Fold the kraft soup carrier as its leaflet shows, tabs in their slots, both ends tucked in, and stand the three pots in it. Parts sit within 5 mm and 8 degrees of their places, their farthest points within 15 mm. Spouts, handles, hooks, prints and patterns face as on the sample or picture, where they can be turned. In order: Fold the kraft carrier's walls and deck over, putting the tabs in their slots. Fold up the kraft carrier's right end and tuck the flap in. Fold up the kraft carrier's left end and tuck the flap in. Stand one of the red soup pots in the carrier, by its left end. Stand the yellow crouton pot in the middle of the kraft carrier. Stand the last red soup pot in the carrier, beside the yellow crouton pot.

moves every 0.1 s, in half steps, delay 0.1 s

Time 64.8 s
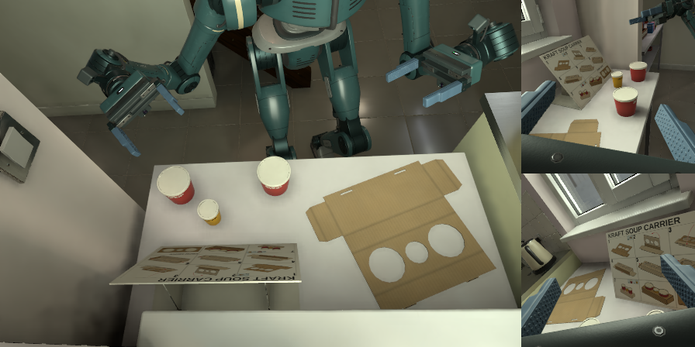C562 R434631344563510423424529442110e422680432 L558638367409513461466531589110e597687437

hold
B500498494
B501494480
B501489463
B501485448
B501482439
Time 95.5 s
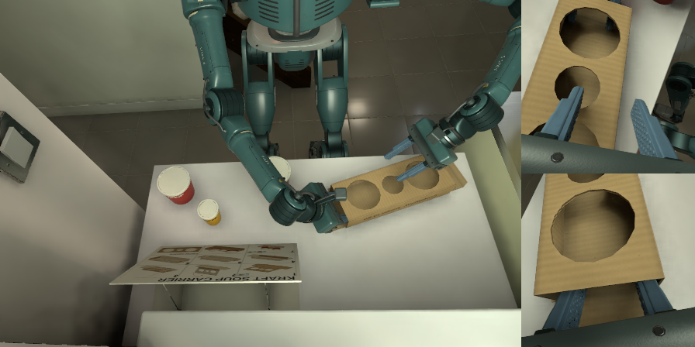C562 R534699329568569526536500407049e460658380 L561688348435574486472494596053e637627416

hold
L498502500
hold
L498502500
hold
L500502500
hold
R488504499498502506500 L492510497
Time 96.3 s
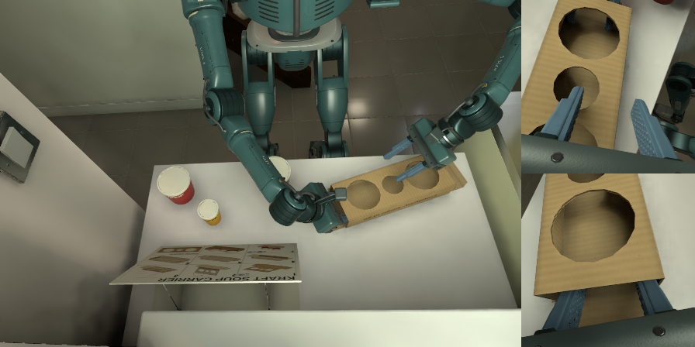C562 R534699329568569526536500407049e460658380 L561688348435574486472494596053e637627416

R469490490497506512500 L478524495
R451476485493508520509 L468534494
R441464482490506527500 L466536494e486512471
R435464486490504531500e467486490 L474530494500498500471
R435466486490500533500 L488518495
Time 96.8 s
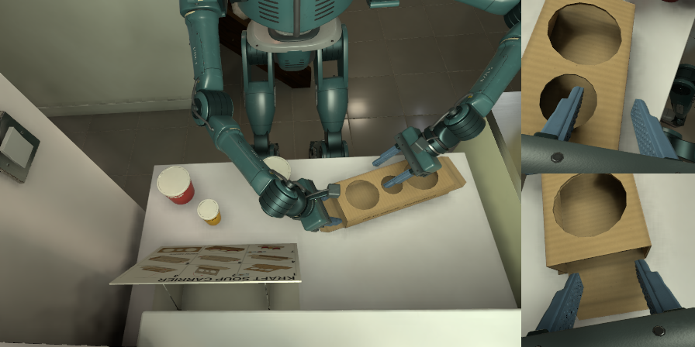C562 R523693326556580519532500405058e452657379 L554695347435574486472494596053e634630412

R439470488490500531500
R445472488492500530500
R460482493495500520500
R482490497497500510500
hold
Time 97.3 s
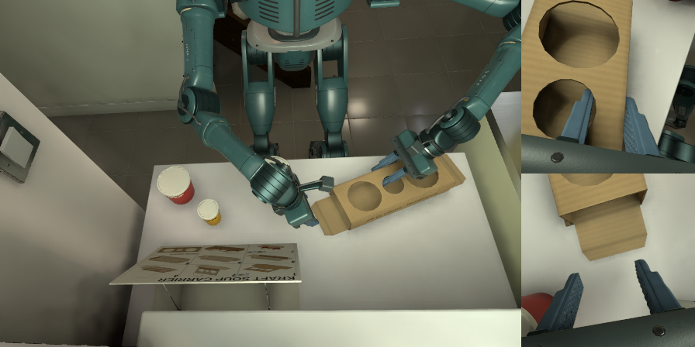C562 R509687323536593512531500405058e446652376 L554696347435574485472494596031e633630410

hold
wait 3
L500500502
hold
hold
hold
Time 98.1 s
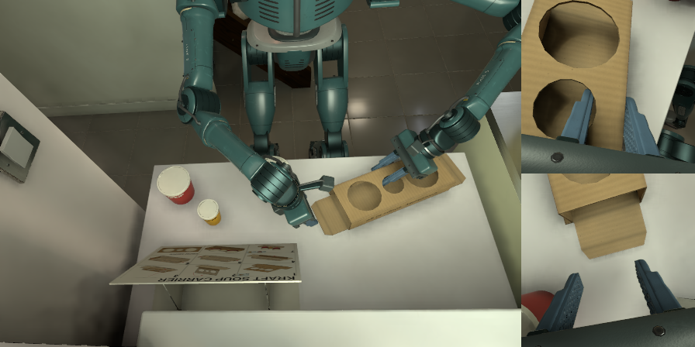C562 R509687323535593512531500405058e446652376 L554696347435574485472494596031e634630410

R507502488500494500500 L500466500
R511504479500488500500 L500434500
R509504485 L500420500
R506508496 L500426502
R516506505 L500452500
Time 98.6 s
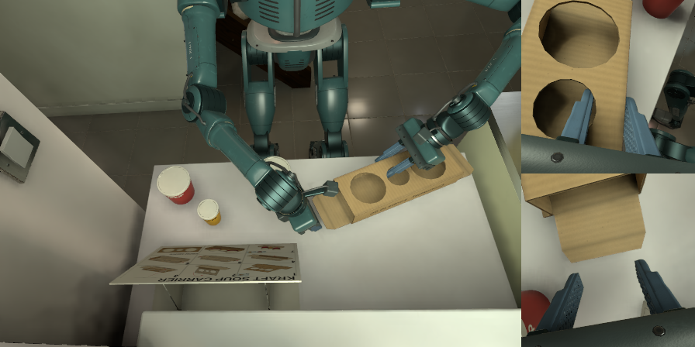C562 R511687320535593514536500407058e450648375 L554683347435574485472494596031e635627412

R527504510498498498500 L500486500
R522502507496488494500 L500512500
R508500503495476490500 L498526500
R506496500493470486500 L498534498
R514496505491466483500 L498540498
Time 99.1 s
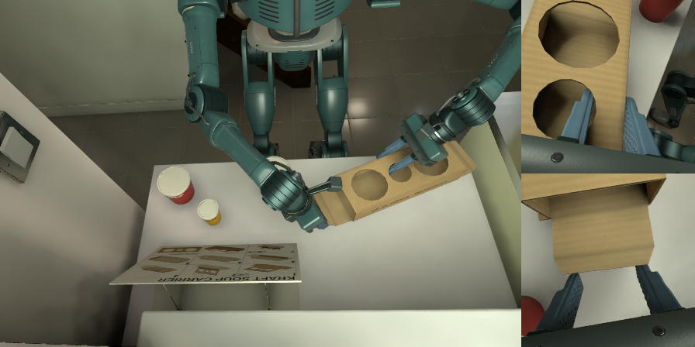C562 R515688322538591515546496411058e451649375 L554683347435574485472494596031e635626413

R521502509493464484500 L498546498
R525510510495464484500 L498550498
R531516512499466480500 L498548496
R531514512501470478500 L500544498
R529494512504482472500 L500528498
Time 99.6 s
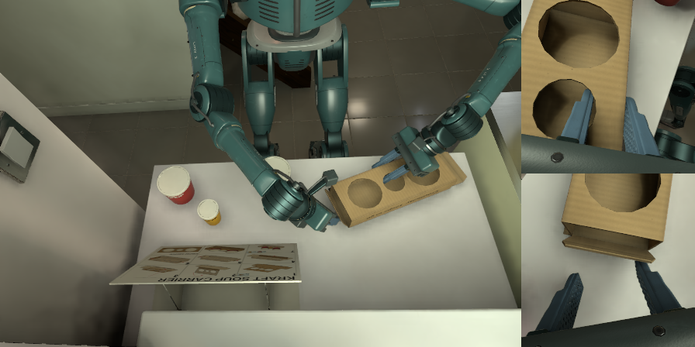C562 R521690324547585524568483429058e455648375 L554695347434574486472494596031e634630411

R529478510504492470500
R531488510493492484500
R533508510478490503500
R527518510471498516500e497528514
R519522511475506520500e495530516
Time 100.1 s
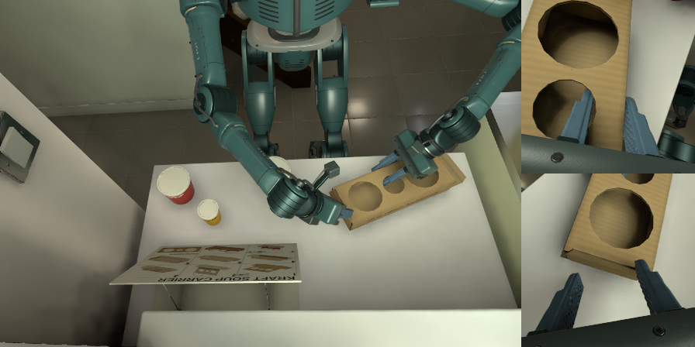C562 R528688326554581521572469438058e456650376 L554696347435575485471494595031e634631411

R509524509476508522500
R500524506476508523500
R488528501481514521500
R480530499487518519500
R480526499495514514500
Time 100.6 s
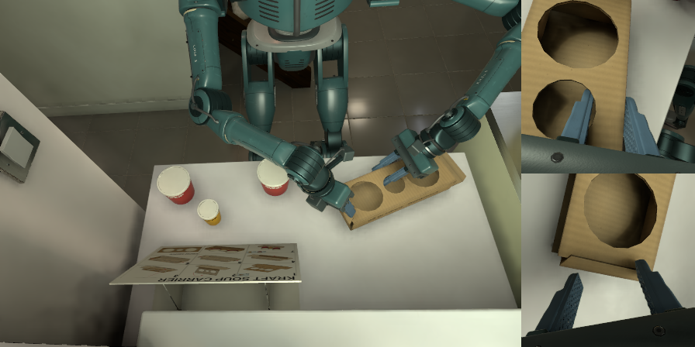C562 R528691326540591495570466437059e452655378 L554696347435575485471494596031e634631411

R490516501499506508500
hold
hold
R496510502514506497500
R500510504522514493500
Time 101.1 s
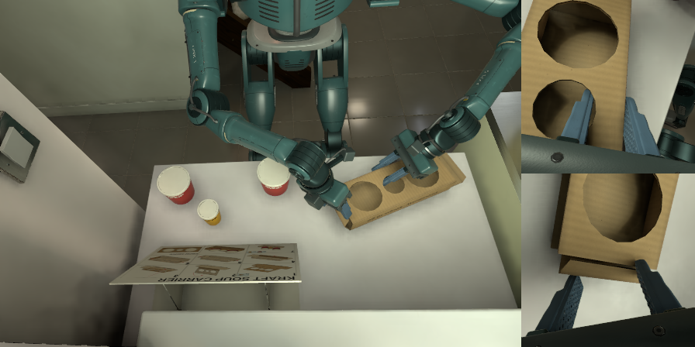C562 R527692326537592491568466435059e450657379 L554696347435575485471494596031e634631411

R496510502512520497500
R490512499498522506500
R486514497495522516500
R486516497498520524500
R492512499506520528500
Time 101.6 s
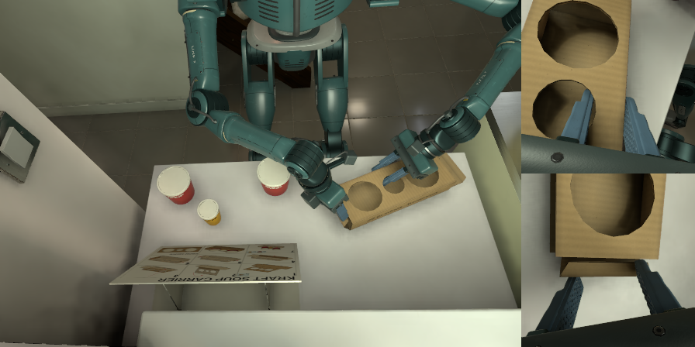C562 R525692325534593488557469424058e450657380 L554696347435575485472494596031e633631411

R496508502510522529500
R502504502508524531500
R504502502504528530500 L498506500
R506502504501532516500
R504502504498536502500
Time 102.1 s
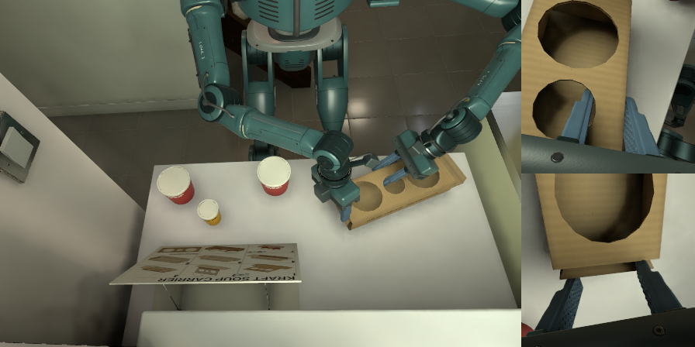C562 R526692326510598484550482416059e459651377 L554696347435574487472493596031e633631410

R506500504498534500500
R510498503500528506500e520488495
R510498503500518506500e518484493
hold
hold
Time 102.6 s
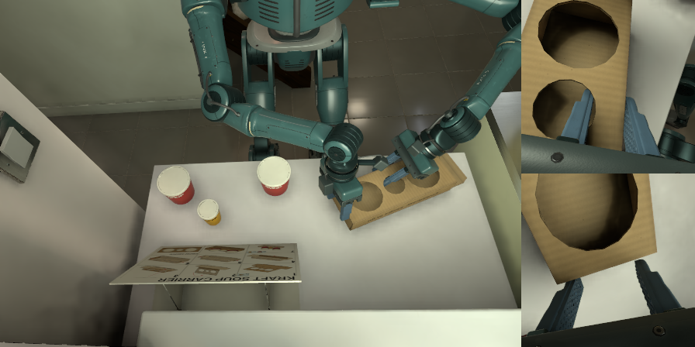C562 R528691327504598479533479408058e461651376 L554696347435575485471495596031e634631411

hold
R496498498507500488500 L496502502
R488496493511498479500 L498500502500500502514
R479492491514496471500
R479490491516494467500 L500498500
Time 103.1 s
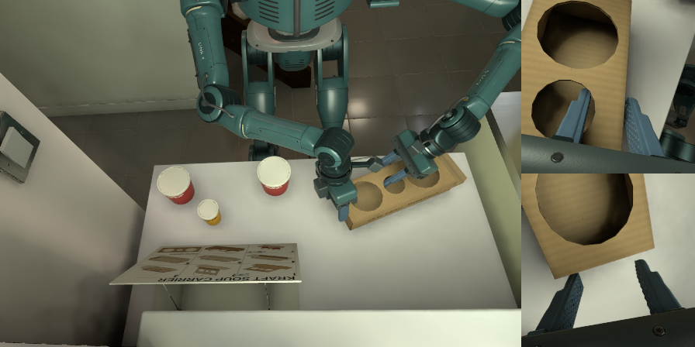C562 R526691326514598485532481407058e458651376 L554696347435574485471494596041e634631411

R486482493520492467500
R500474500524492470496
R519468509526492474500
R539468523528492476500 L506494500
R567484541526494478500 L530468506
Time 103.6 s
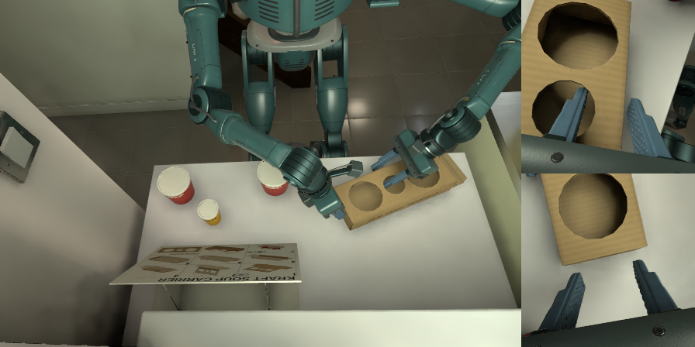C562 R527684326541591507535491407054e453652376 L554696347435574485471494596045e634631411

R587502556521498479500 L557444514500500498514
R596510564519500481500e551528523 L575450517503498488500
R594512564519500481500 L577472517504498476500
R586512558517500483500 L579492515504496468500
R573508549513500485500 L581500517506496464500
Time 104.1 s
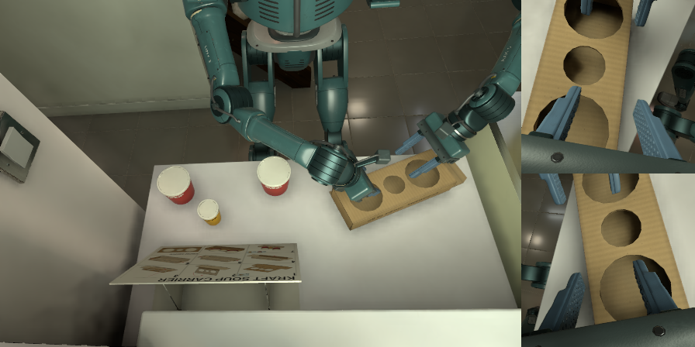C562 R549685341557579525536503407054e465656380 L571686350444582485470496595059e638624420

R544504529509500491500 L575502515506496466500
L561500512504496472500
R500500500 L534500506503496482500
L512502503
hold
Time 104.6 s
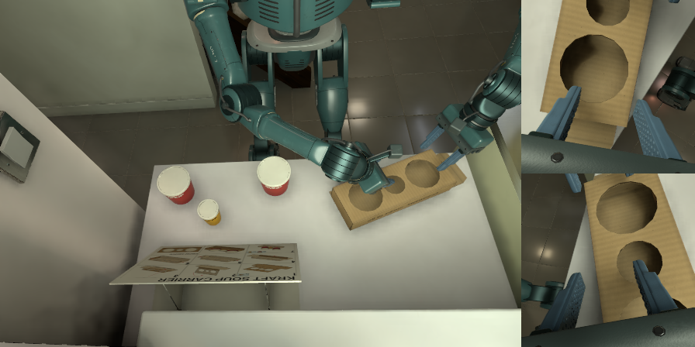C562 R557685347561574529537506407054e470657383 L586686353465593487466500594059e640621425

hold
R512516505
R523532510
R529540514 L500500500
R527536514500500500471
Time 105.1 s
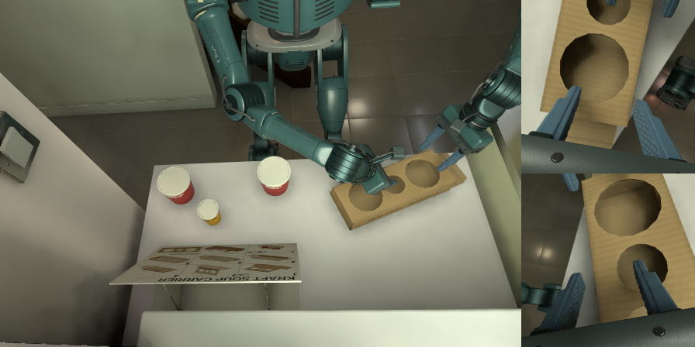C562 R560689348561574529537506407054e472658384 L586687353465593487466500594059e640621425

R515526509
R506512504
R500504500
hold
hold
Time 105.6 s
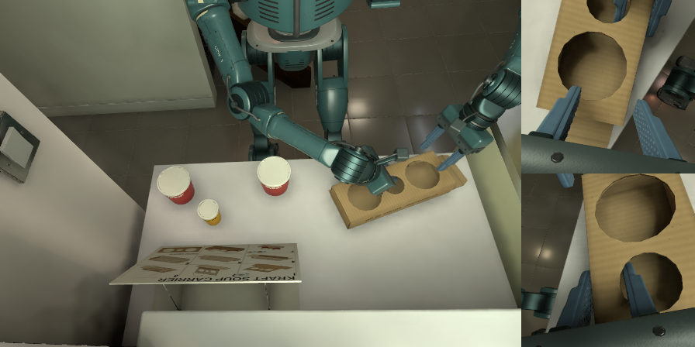C562 R563694350561574529537506407031e474659385 L586686353465593487466500594059e640621425

hold
R500500500500500500494
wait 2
R478496493 L500500496500504500500
R455494487 L501500492500506500500
R437494482e456518499 L499504488
R433496482500500500500 L499512488
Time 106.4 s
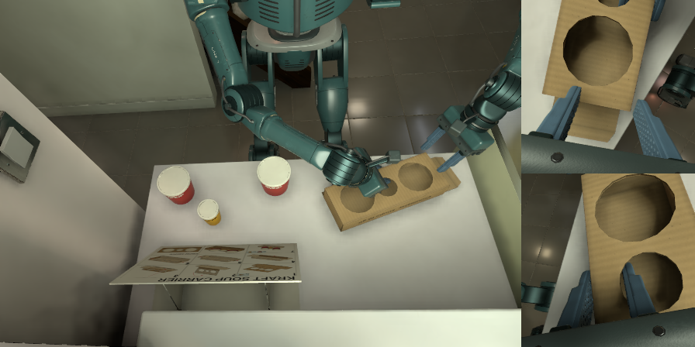C562 R557693348561574529537506407030e471660384 L586687352465593488468500595059e640621424

R431500481 L501532488
R433500482 L501550488
R439500482 L501552488e493510480
R449496485 L501544490e495504484
R467478490 L500530494
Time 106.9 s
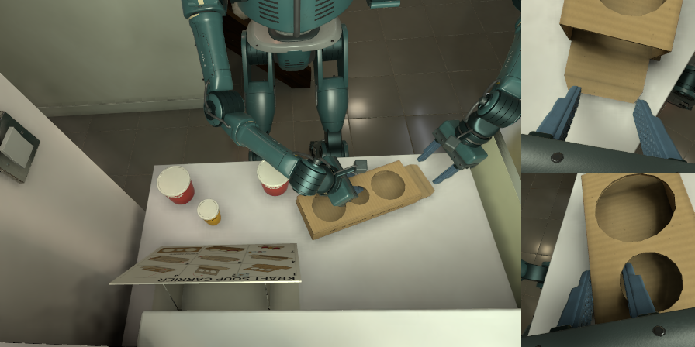C562 R540693343561574529536506407030e459663384 L586697349465593489468500595059e638624420

R484460495 L498522498
R496468500 L484512495
R498490500 L473504490498502500500
R500514500 L479500491492512501500
R500526500 L492498495488524505500
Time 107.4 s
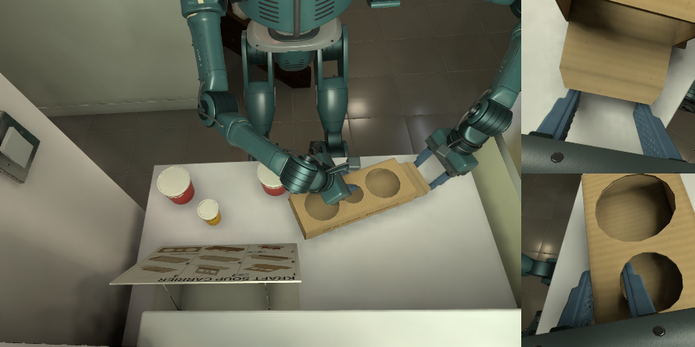C562 R536688342561574529537506407030e455662383 L582701347465593488470501595059e637625416

R502534500 L494494498486530507500
R502536500 L488486497484532507500
R502524500 L480476495484534507500
R502510500 L474468494485536509500
L471470490487534513500
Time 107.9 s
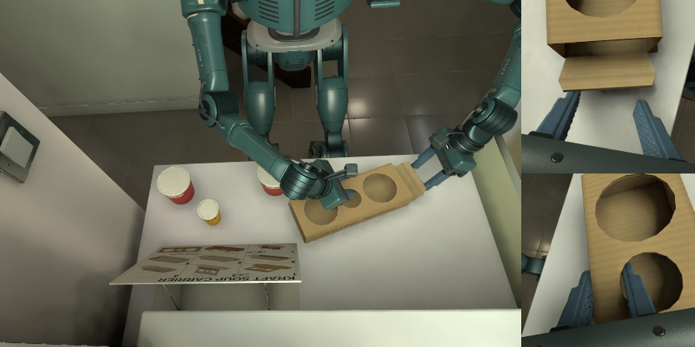C562 R536694342560574529537506407030e455663384 L580697346455589486497513599059e637625417

L471476490489530519500
L471472490486518525500
L473470490484508525500
L471486490484506507500
L467508490483508485500
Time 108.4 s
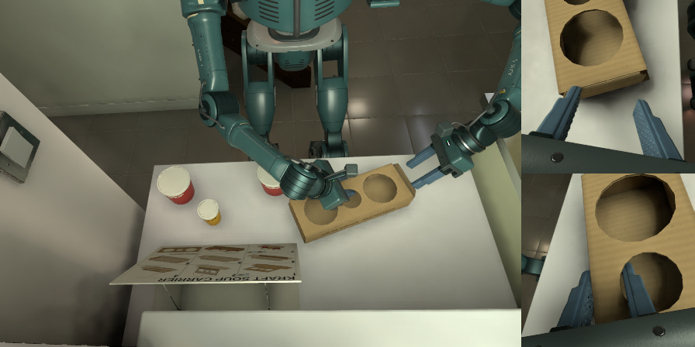C562 R536694341561574529537506407030e455663384 L572690344438577485511527596059e637626417

L471518490488502471500
L478520497494496468500
L488522503496492468500
L498524506496492468500
L507528511500486470500
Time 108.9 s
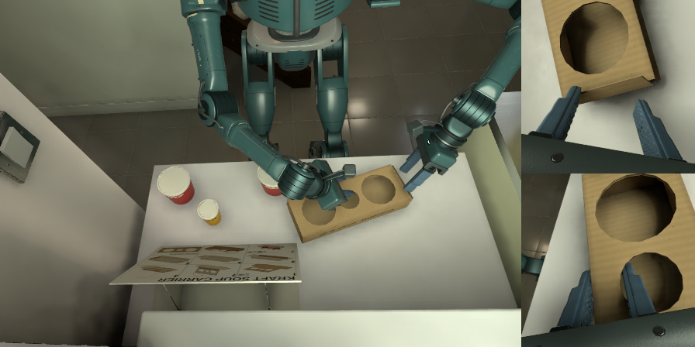C562 R535694341561574528536506407030e455663384 L569691342462589474516534593059e635626413

L517530513502480474500
L517526511505486484500
hold
hold
L502514502506498500500
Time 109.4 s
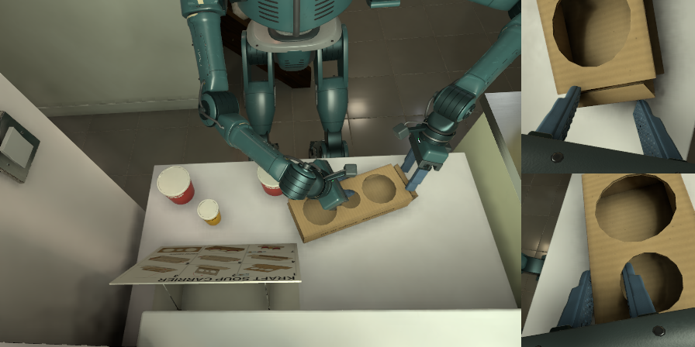C562 R536694341560574529536506407030e455663384 L571694343477592469511534593059e635626412

L498512500509492509500
L494510500511486517500
L498512500507482509500
L504514502502480494500
L512518505505480482500
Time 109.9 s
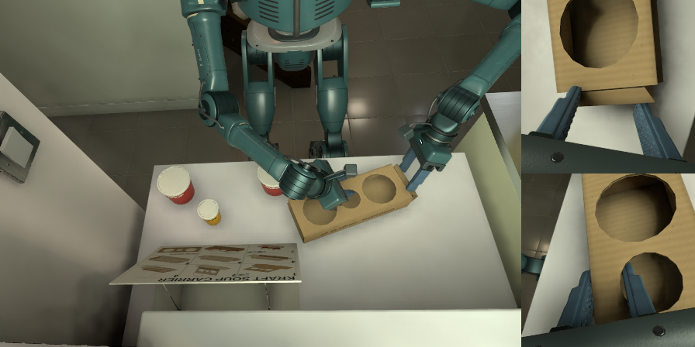C562 R536694341560574529536506407030e455663384 L570694343473591470500532595059e635626412

L516520505513480479500e486500469
L514520505523478479500
L512518505529474482500
L506516504533470482500
L502516504531464480500
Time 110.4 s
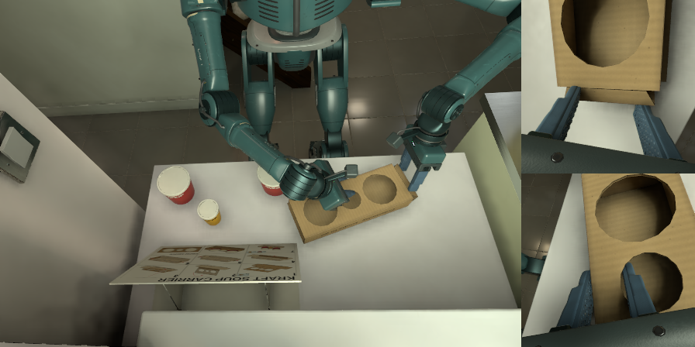C562 R536693341560574529537507407030e456662383 L571693343492596474493525596059e632626405

L492508499517466487500
L492506497502462496500
L490506497500464498500
L490504495504470494500
L492502495504480494500
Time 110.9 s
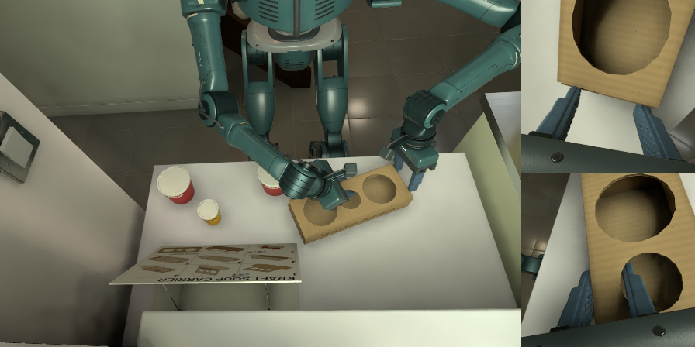C562 R536694341561575527537504407030e455663384 L569693343507598480472522593059e627627397

hold
hold
R502502504 L508500501501498510500
R500500502504500500514 L520494503501500520500
R500500500 L532476506498502528500
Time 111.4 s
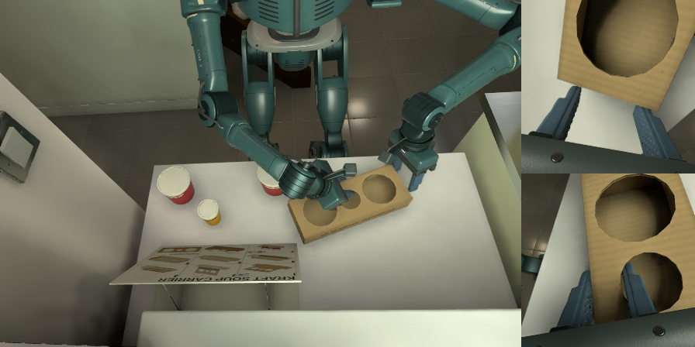C562 R536694341560575528537505407030e455663384 L570693343506598482467519592059e625628396

L532456508496506532500
L529440510492508534500
L528432508490508533500
L526430508490508531500
R496494498 L524430508490508531500
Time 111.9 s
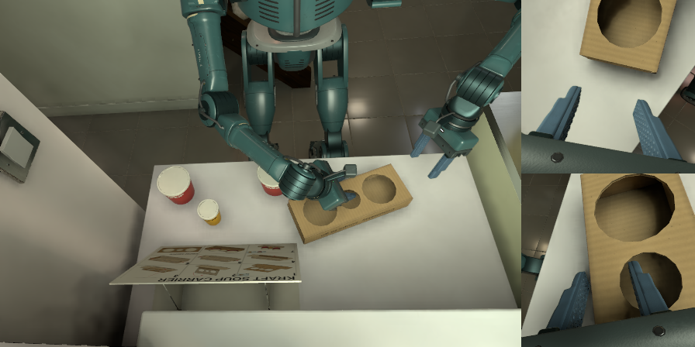C562 R536694341561574528537506407044e455663384 L577679345476594477468515593059e636622415

R483472491 L522436507492506530500
R465448486500502500540e481490491 L520446505492506524500
R445436484500506500540e464494494 L510468503495504514500
R427438487500512500540
R410454496500520498540
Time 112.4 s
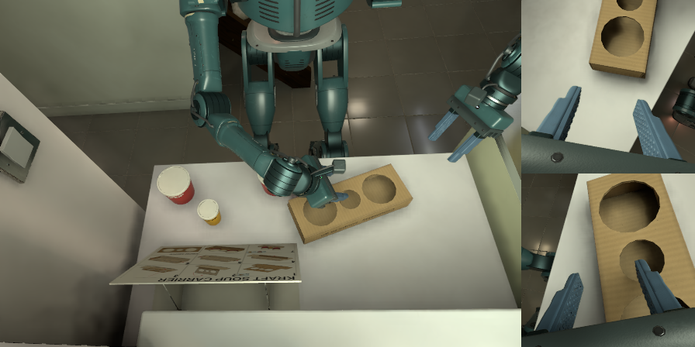C562 R526683338561574526534506406063e450662382 L582666347456586472469515594059e641618428

R399470507498526498540
R395480515498530498534e411534548
R395480515498532498500e416528553
R395482513500532500500e420520553
R393484513500530500500e422512555
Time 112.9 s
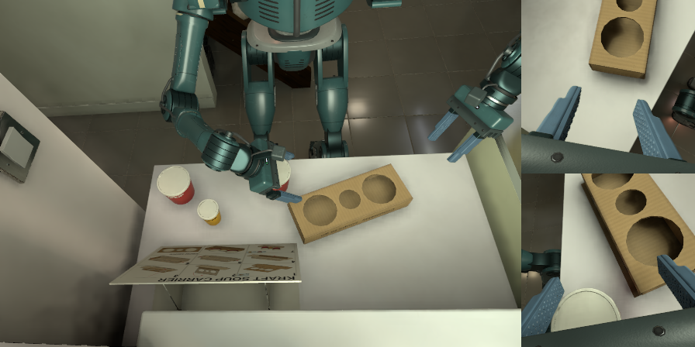C562 R499675340567574508508503400108e428668391 L582666347457586473469514594059e640618428

R393486513498530498500e424510559
R391488513498530498500e426506563
R391490511498532500500e431502568
R391494511498532500500e437496570
R391498513498532500500e441494574
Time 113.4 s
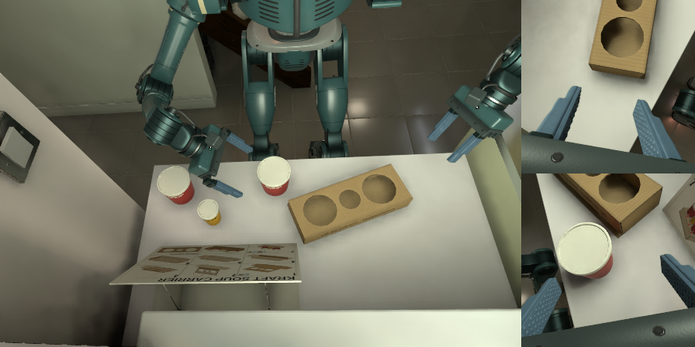C562 R470672343567573487478502402110e408670408 L582666347457586473469514594059e640618428

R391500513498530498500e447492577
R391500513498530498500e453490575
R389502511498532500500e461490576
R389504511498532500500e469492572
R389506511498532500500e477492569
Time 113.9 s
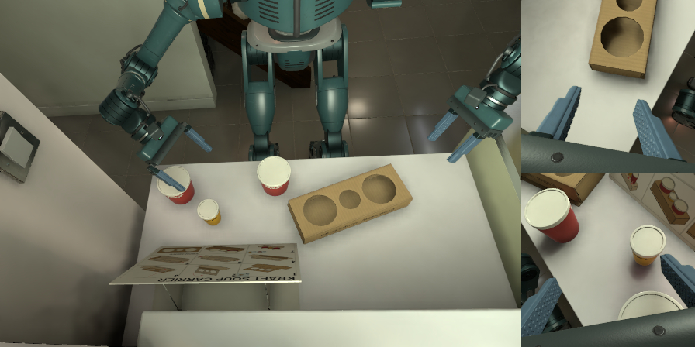C562 R440672346561572466451501413110e394668428 L582666347457586473469514594059e640618428

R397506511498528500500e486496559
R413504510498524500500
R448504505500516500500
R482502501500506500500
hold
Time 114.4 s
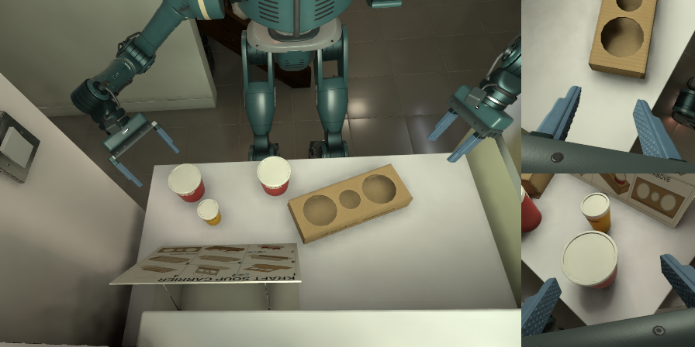C562 R419673348553571453434500425110e391667442 L582666347457586473469514594059e640618428

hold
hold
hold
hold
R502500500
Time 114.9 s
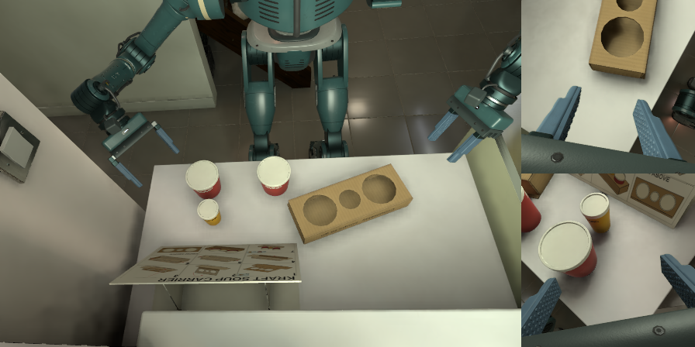C562 R419673348553571453434500425110e391667442 L582666347457586473469514594059e640618428

hold
hold
hold
R520502501500492500500
R542502505500484500500
R562500506500476500500
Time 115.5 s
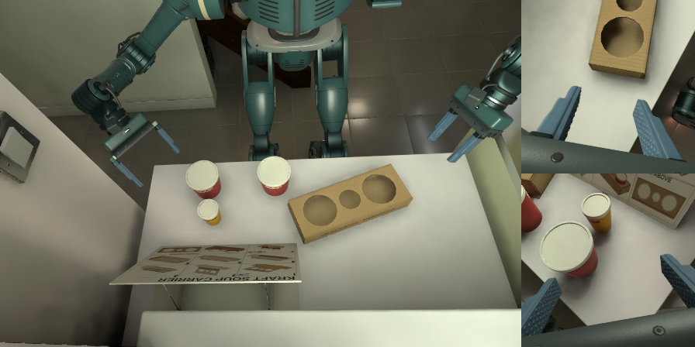C562 R421674349554571454435500424110e391667441 L582666347457586473469514594059e640618428

R570500507500472500500
R566500506500474500500
R552500505500478500500
R528500504
hold
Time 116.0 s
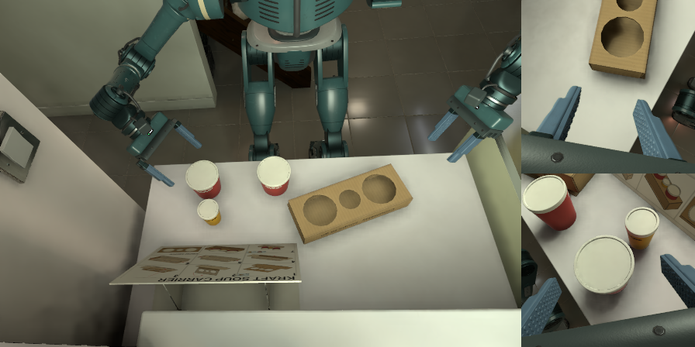C562 R437674350563571467454500411110e392667435 L582666347457586473469514594059e640618428

hold
R500500500
R502504498
R510518495e512512497
R519536491e518520497
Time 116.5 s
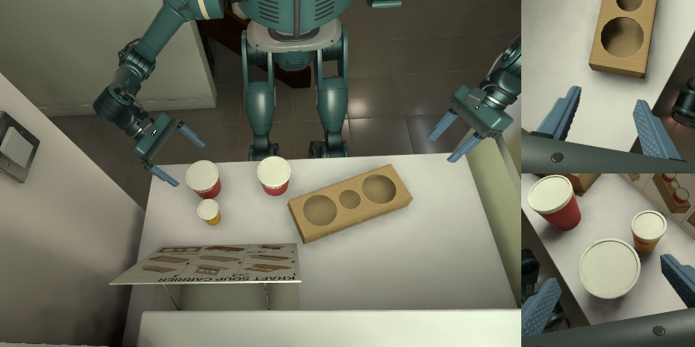C562 R438674350563571468455500411110e392667435 L582666347457586473469514594059e640618428

R525544490e520520497
R525544488
R525540488
R523534489
R512520495
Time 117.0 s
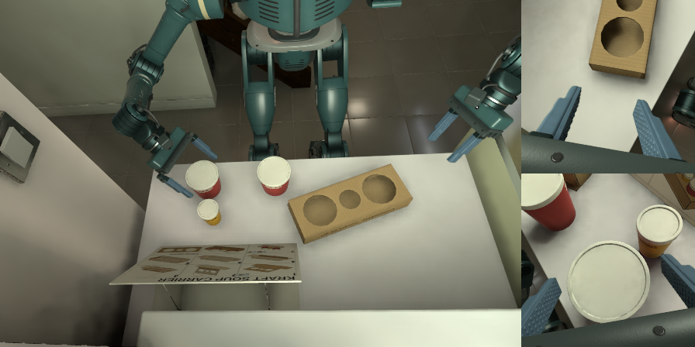C562 R445685347563571468455500411110e397672434 L582666347457586473469514594059e640618428

R504506498
hold
R500500500500500500470
hold
hold
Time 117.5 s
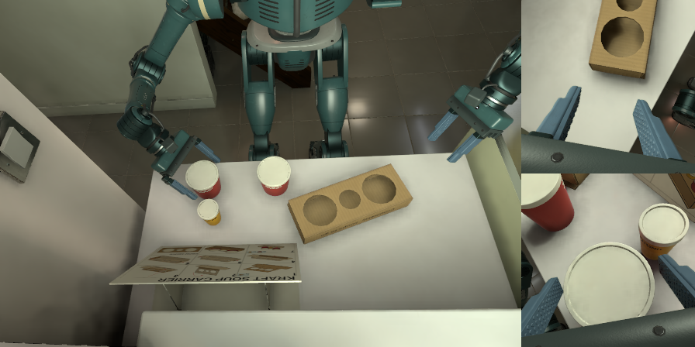C562 R446687347563571468455500411101e398673434 L582666347457586473469514594059e640618428

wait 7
R498500500
hold
hold
R500468500
R500432500
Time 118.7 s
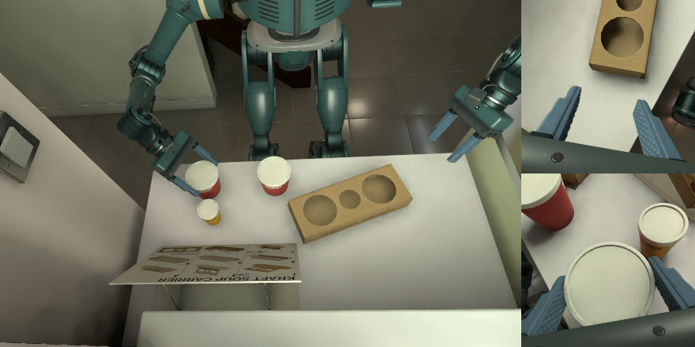C562 R446686347563571468455500411085e398673434 L582666347457586473469514594059e640618428

R502406498e484476463
R508400499e489474455
R532408496500498498500e500478446
R561426494e512486437
R589458492500496500500e528500436
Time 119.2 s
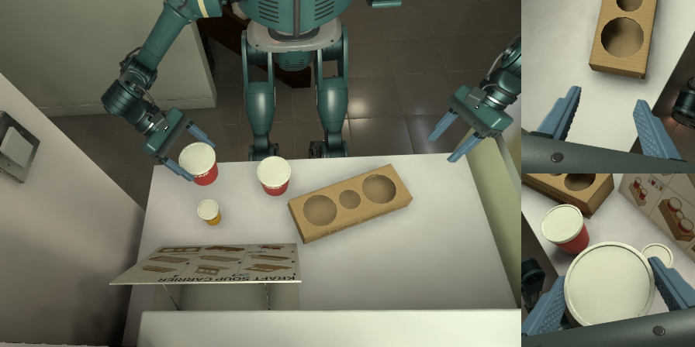C562 R450663346563571469456500410085e395667424 L582666347457586473469514594059e640618428

R603484489
R609496489500496498500
R609498489500496498500
R609498487e564512444
R609498487498496500500e570510446
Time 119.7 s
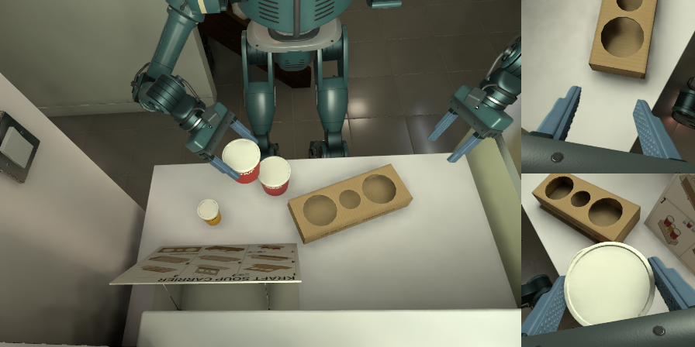C562 R478660343564571471459500409085e406668407 L582666346457586473469514594059e640618428

R609498489e571506451
R609498489500496498500e573502453
R609498487500496498500e575500455
R609498487500496500500e577496459
R609498489500496500500
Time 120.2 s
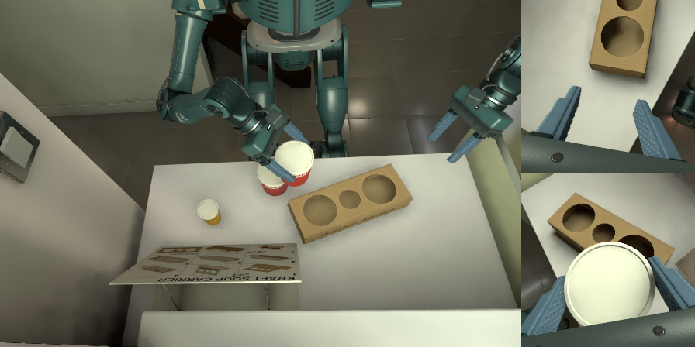C562 R507659340565571473462500407085e425669394 L582666347457586473469514594059e640618428

R609498489
R609500487500498498500
R609498487500496498500
R607498487e584480479
R605500487498496500500e583480485
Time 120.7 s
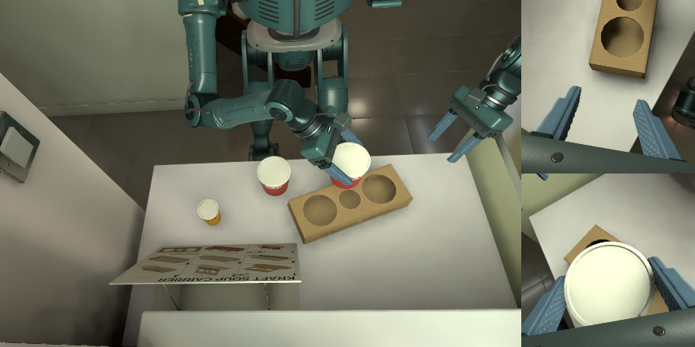C562 R537659337566571476465500406085e446664385 L582666347457586473469514594059e640618428

R593518490
R573536493500496498500
R542550495
R518554497
R506538498
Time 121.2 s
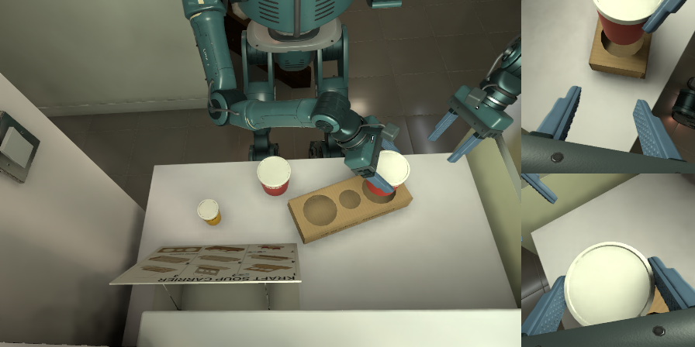C562 R556667336567571478468500405085e461662383 L582666346457586473469514594059e640618428

R500514500
hold
hold
R500522500
R500544500500498500500
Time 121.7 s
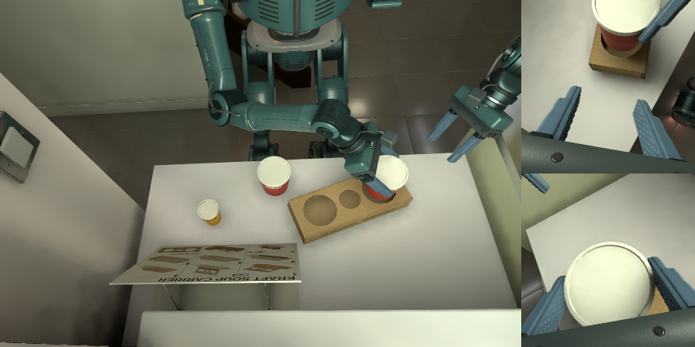C562 R556671336567571477468500405085e461664385 L582666347457586473469514594059e640618428

R500556500
R500552500
R498544502
R498532500500500500514e501514514
R500518500
